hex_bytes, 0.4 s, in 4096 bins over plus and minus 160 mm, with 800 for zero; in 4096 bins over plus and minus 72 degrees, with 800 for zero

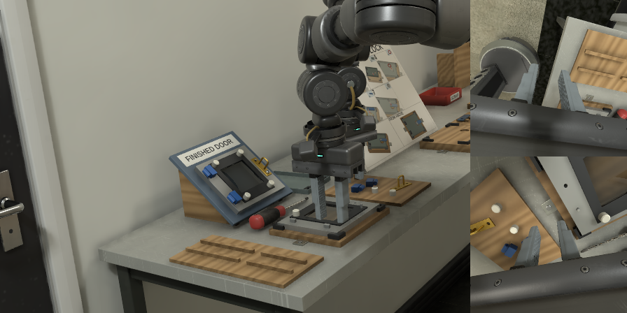R 200 501 1555, -1 100 0, -85 -1 -53, 26. L 112 441 1178, 0 100 0, -79 0 62, 31. Base. Camera 560, -3 27 96, 99 11 0

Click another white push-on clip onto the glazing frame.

7BF51A8A97F9801789C40800800800800800800B87800800800
